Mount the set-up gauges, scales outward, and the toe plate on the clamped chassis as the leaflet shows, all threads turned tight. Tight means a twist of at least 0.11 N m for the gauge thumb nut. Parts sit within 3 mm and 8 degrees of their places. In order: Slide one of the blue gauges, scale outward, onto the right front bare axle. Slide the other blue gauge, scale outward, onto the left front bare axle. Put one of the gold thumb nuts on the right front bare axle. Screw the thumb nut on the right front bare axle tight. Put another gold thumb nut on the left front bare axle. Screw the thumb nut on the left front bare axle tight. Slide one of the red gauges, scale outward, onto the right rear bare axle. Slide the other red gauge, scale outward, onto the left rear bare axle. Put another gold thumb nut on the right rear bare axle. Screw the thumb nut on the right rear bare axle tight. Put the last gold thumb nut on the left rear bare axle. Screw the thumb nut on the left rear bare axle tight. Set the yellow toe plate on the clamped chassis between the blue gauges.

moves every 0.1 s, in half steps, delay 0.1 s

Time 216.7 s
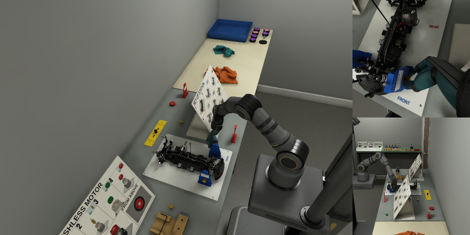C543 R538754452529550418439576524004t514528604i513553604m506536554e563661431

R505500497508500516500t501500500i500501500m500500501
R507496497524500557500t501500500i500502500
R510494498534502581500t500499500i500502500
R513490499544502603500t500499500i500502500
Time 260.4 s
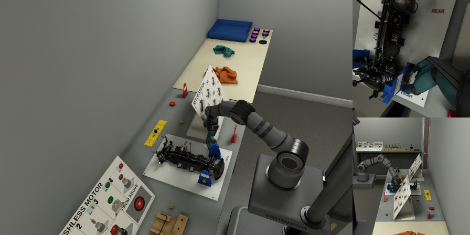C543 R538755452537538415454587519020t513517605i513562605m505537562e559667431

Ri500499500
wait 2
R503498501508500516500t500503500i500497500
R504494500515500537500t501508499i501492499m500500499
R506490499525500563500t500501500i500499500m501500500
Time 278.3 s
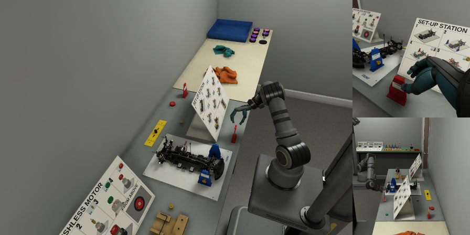C543 R573738487471581449407489535028t513519604i518560605m503560605e593655446

R492524482500508500500
R490526483
R488524484
R491520486
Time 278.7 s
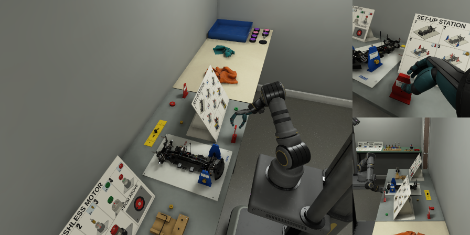C543 R572741484468581451409488540028t513519604i518560605m503560605e593655445

R494514492
R496508495
hold
hold
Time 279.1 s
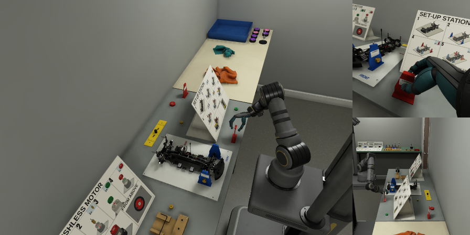C543 R571744482468581451409489540028t513519604i518560605m503560605e592655446

Rt500502500i500497500m500497500
Rt500504500i500495500m500495500
Rt500504500i500495500
Rt500504500i500495500m500495500
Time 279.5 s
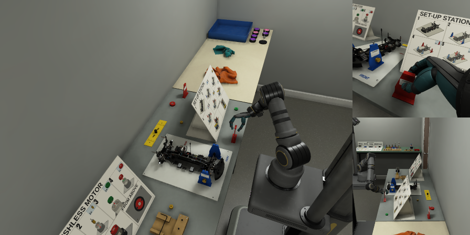C543 R571745482468581451409489540022t513522604i518556605m503556605e592655446

Rt500504500i500495500m500495500
Ri500495500m500495500
Rt500503500i500495500m500495500
Rt500504500i500494500m500495500
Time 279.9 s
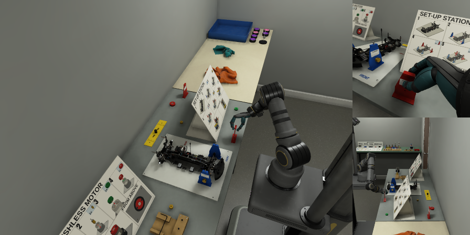C543 R571745482468581451409489540011t513526604i518550606m503550605e592655446

Ri500494500m500495500
Rt499504500i500494500m500495500
Rt499504500m500495500
Rt500502500
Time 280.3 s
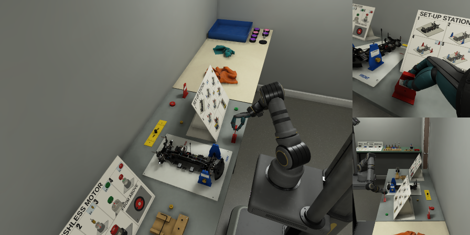C543 R571744482468581451409489540002t513530605i518544606m503544606e592655446

Rt501506498i499494498m500499499
Rt502513495i499490496m500497498
Rt502518493i498488495m501496497
R500492500
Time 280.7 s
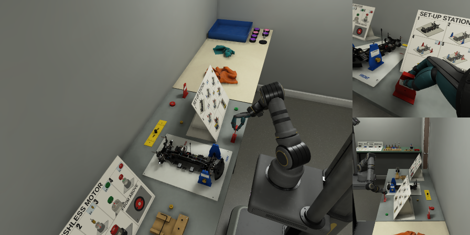C543 R571744482468581451409489540000t513530604i518542606m503543605e592655446

R500482500t502518493i499488495m500495497
R500468500
R498458501m500495498
R498458501
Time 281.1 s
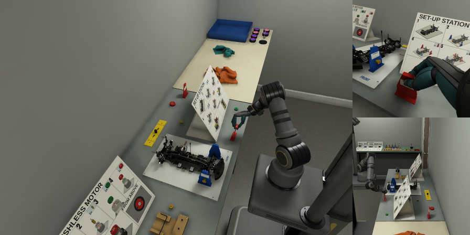C543 R571741482468581451409489540000t512531604i517542605m503543605e592654444

R498468501
R500482500
hold
hold
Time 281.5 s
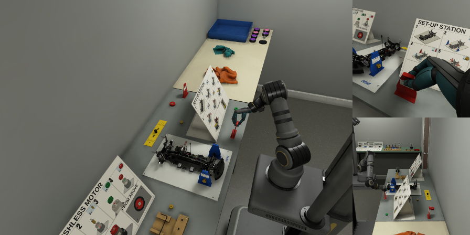C543 R571736482468581451409489540000t512531604i517542605m503543605e592651442

hold
R485484496502496504500
R469468490503494512500
R442440480506488522500
R422418475509484529500
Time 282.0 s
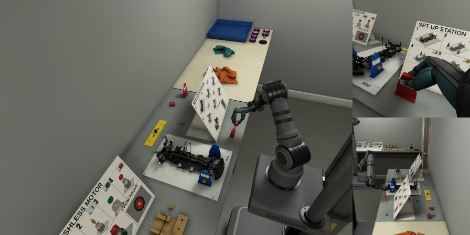C543 R569734481467581451409486538000t512531604i517542605m503543605e592649441

R408402468510482535500
R404398465511482537500
R407394462509484538500
R411392460509486538500
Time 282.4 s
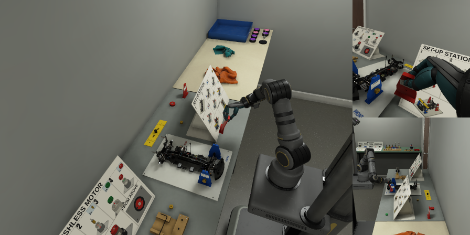C543 R554718476457576452410466528000t512531604i517542605m503543605e592644434

R414390458507488539500
R417392455504490538500
R418392452504490538500
R419392449503492540500
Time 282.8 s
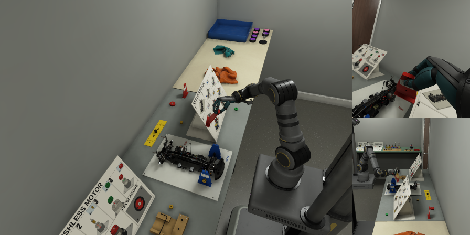C543 R538698469444567451418445519000t512531604i517542605m503543605e593638426

R418400443502494543500
R415410436500498547500
R409424428499502551500
R406432422497506554500
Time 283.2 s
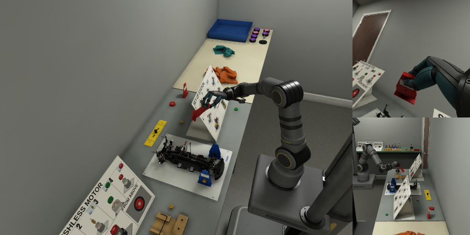C543 R520678457429549450437424514000t512531604i517542605m503542605e593635417

R405434419491510557500
R409432419488514559500
R413428422482522557500m500497498
R418424428479528554500
